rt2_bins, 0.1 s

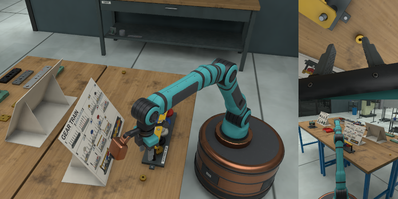R 576 726 969, -1 0 -100, -70 71 0, 51. Base. Camera 450 1478 1818, 12 -79 -60, -99 -15 0

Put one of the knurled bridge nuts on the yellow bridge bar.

0 129 135 118 128 128 121 137 128 128 128
